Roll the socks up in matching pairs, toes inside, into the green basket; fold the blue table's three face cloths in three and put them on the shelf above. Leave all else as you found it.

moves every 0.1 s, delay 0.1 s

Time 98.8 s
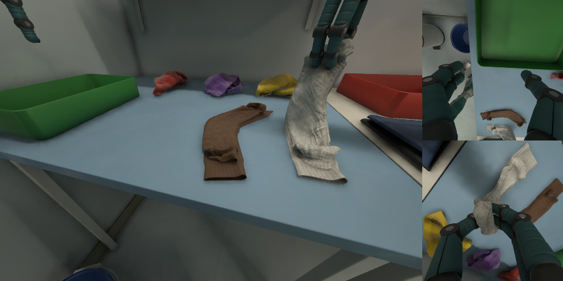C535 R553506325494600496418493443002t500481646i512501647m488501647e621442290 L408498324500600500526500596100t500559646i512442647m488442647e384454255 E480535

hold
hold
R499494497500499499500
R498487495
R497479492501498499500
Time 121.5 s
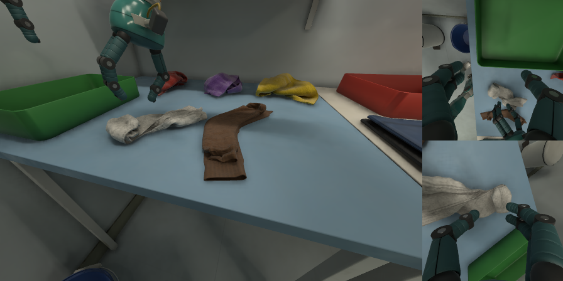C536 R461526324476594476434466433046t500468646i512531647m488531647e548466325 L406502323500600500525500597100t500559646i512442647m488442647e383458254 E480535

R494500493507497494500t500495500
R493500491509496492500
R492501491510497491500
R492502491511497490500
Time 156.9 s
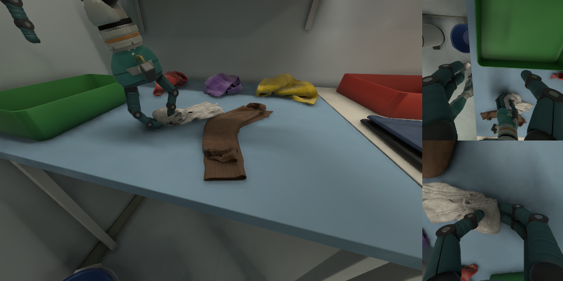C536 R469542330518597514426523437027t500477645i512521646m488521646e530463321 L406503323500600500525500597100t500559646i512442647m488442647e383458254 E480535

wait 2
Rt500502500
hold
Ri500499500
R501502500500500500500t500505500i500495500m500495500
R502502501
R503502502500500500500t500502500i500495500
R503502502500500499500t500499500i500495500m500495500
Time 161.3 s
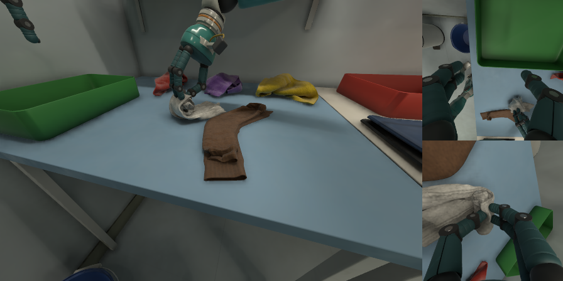C536 R481531340454581464436442450003t500482645i512501647m488502646e571474323 L406503323500600500525500597100t500559646i512442647m488442647e383458254 E480535

R508505506494501507500
R508506506495501506500
R508507506495501506500
R508507506495501506500
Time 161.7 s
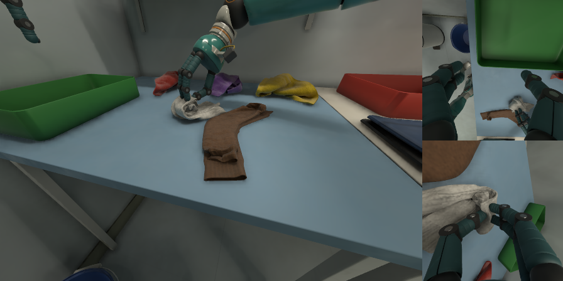C536 R485533343444572458443430457003t500482645i512501647m488502646e575481322 L406503323500600500525500597100t500559646i512442647m488442647e383458254 E480535

R507507506496501506500
R507507506497500505500
R507507506497500504500
R507506506497501503500
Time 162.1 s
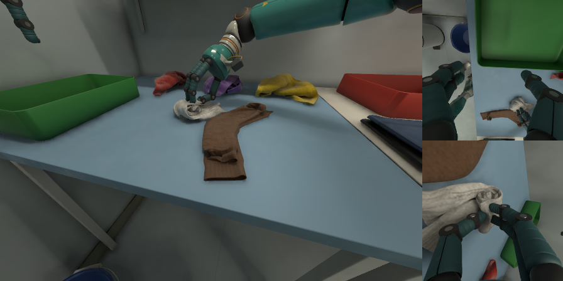C536 R487535345439565455448424461003t500482645i512501647m488502646e576484321 L406503323500600500525500597100t500559646i512442647m488442647e383458254 E480535

R507506505498501503500
R505505504499500502500
R503503503499500501500
hold
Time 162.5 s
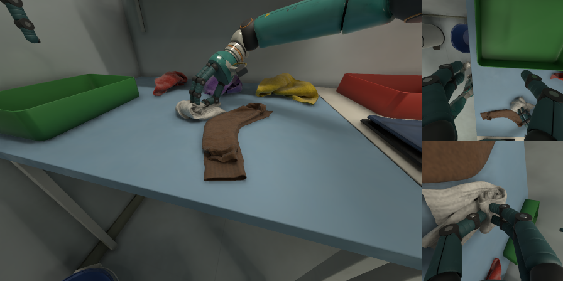C536 R490537347437562453450421463003t500482645i512501647m488502646e576487320 L406503323500600500525500597100t500559646i512442647m488442647e383458254 E480535

hold
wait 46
R500498499m500497499
R499497499t500502499i500503499m500504500
R498496499501500499500t500498500i500513500m500513500
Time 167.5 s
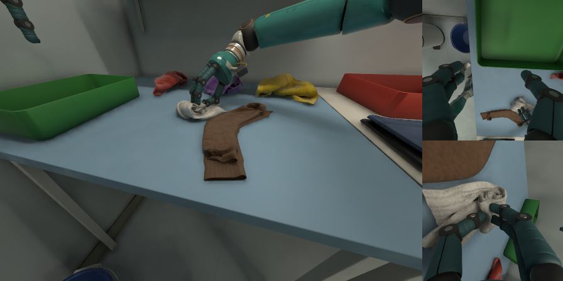C536 R490537347436562453450421464003t500482645i512502647m488502646e576487320 L406503323500600500525500597100t500559646i512442647m488442647e383458254 E480535

R498496499502500498500t500496501i500518500m500518500
R498496499502500497500i500516500m500516500
R498497499502500497500m500509500
R499497499502500497500i500504500
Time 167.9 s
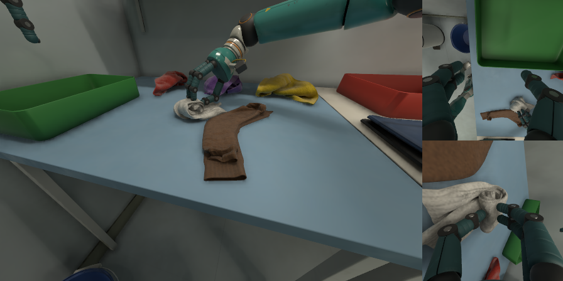C536 R489536347438564455448423462021t500479645i512517646m488517646e576485320 L406503323500600500525500597100t500559646i512442647m488442647e383458254 E480535

R499496499503500496500
R499495500504500495500
R499496500505500493500
R500496500506500491500
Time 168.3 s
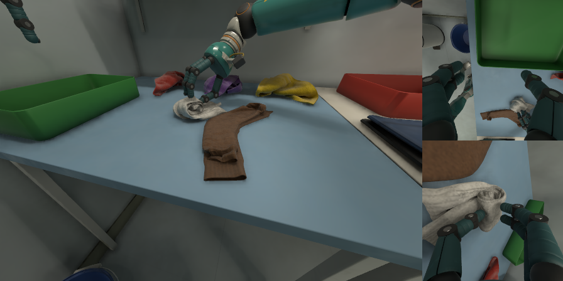C536 R489534347442570458444428459026t500478646i512521646m488521646e576482321 L406503323500600500525500597100t500559646i512442647m488442647e383458254 E480535

R500495500507500490500
R499495500508500490500
R498494499508500490500
R497492498508500489500
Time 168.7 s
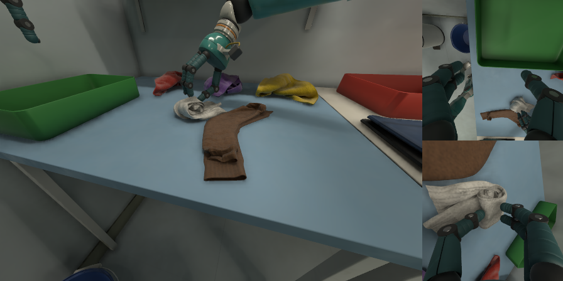C536 R489532347455583467433444451026t500478646i512521646m488521646e575474323 L406503323500600500525500597100t500559646i512442647m488442647e383458254 E480535

R496490497509500488500e489477504
R494489496509500487500
R494489496509500487500
R494493495509500487500
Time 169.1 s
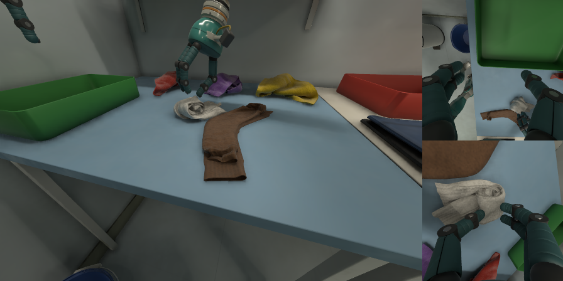C536 R487528346471593479425464445026t500478646i512521646m488521646e569465324 L406503323500600500525500597100t500559646i512442647m488442647e383458254 E480535

R494495495510500487500
R493497494510499486500
R491499494510500486500
R490501493510500486500
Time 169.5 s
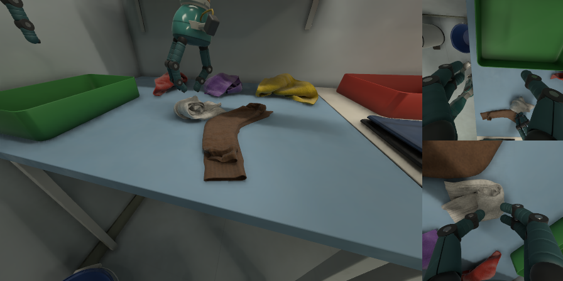C536 R485527344488599491420485441026t500478646i512521646m488521646e562460325 L406503323500600500525500597100t500559646i512442647m488442647e383458254 E480535

R491501492510500487500
R494500495506500492500
hold
hold
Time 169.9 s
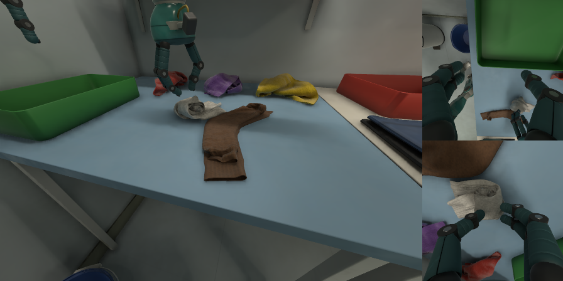C536 R482527341505600504420507441026t500478646i512521646m488521646e551456325 L406503323500600500525500597100t500559646i512442647m488442647e383458254 E480535

R501500500500500500500
R500500500
Rt500499500i500501501m500501501
R499502499501500499500
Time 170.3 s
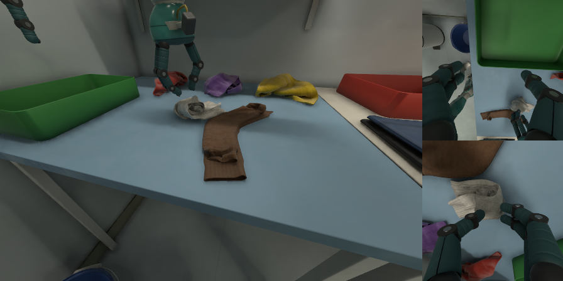C536 R482527341506600504419507441026t500478646i512521647m488521646e551456325 L406503323500600500525500597100t500559646i512442647m488442647e383458254 E480535

R499504497502500497500i500501500m500501500
R498507495503500496500
R496509495504500495500
R496510495504500495500
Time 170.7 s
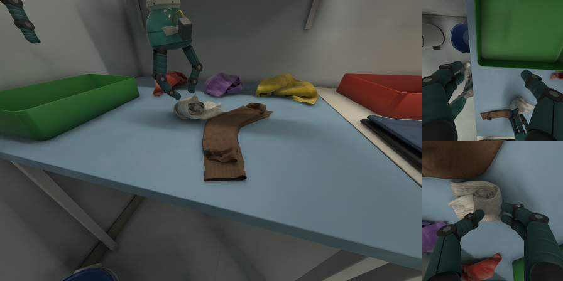C536 R481530340511599508420514442028t500477646i512522647m488522646e547457324 L406503323500600500525500597100t500559646i512442647m488442647e383458254 E480535

R497510495504500495500
R498511496503500495500
R498511496502500496500
R499512498502500498500
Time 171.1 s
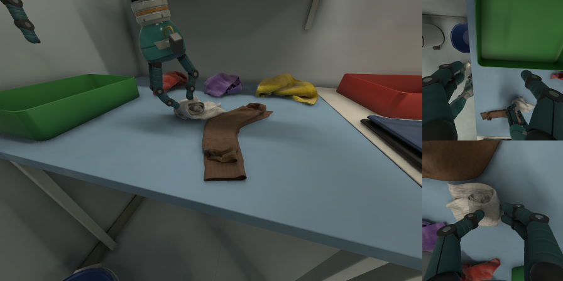C536 R480535338518597513421522443028t500477646i512522647m488522646e541459324 L406503323500600500525500597100t500559646i512442647m488442647e383458254 E480535

R499512498501500499500
R500512499
R500511500
R500511500
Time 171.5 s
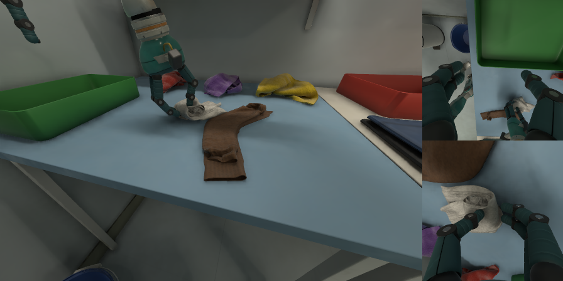C536 R480540338519597514421524443028t500477646i512522647m488522646e540461323 L406503323500600500525500597100t500559646i512442647m488442647e383458254 E480535

R500510500
R501508501
R500505501
R500504500
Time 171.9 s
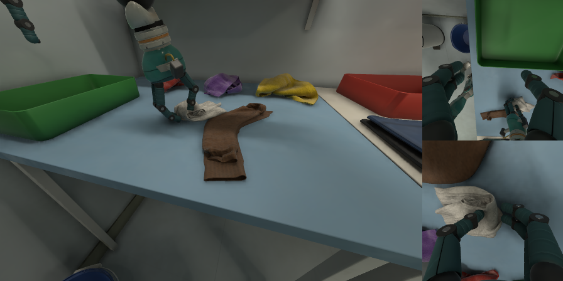C536 R480542338519597514421524443028t500477646i512522647m488522646e540463323 L406503323500600500525500597100t500559646i512442647m488442647e383458254 E480535

R500503500500499500500
hold
hold
R502502501500500500500t500504500i500496500m500496500
R503502502t500505500i500495500
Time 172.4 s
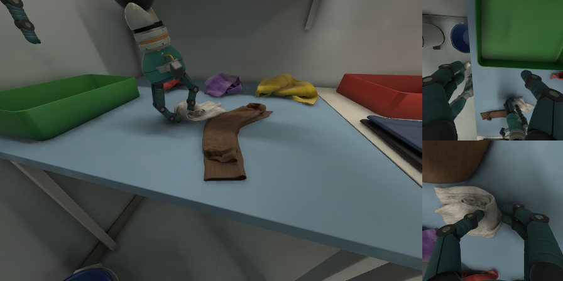C536 R480542338520597514422525442028t500477646i512522647m488522646e539463323 L406503323500600500525500597100t500559646i512442647m488442647e383459254 E480535

R503502503500500499500t500505500i500495500m500495500
R503502503t500505500i500495500m500495500
R503502502500500500500t500504500i500495500m500495500
R503502502t500504500i500495500m500495500
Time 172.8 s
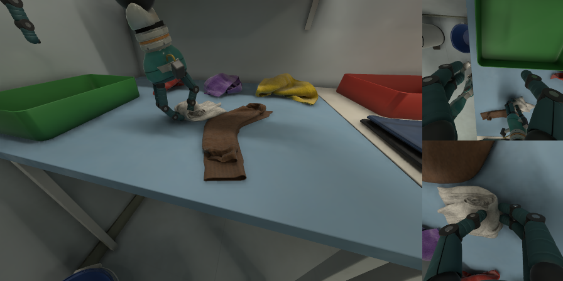C536 R482542339521597515422526443017t500483645i512516647m488517647e540463324 L406503323500600500525500597100t500559646i512442647m488442647e383459254 E480535

R503501503499500501500t500504500i500495500m500495500
R503501503498500502500t500504501i500495500m500495500
R503501502498500503500t500504501i500494500m500494500
R503501502497500505500t500502500i500494499m500494499
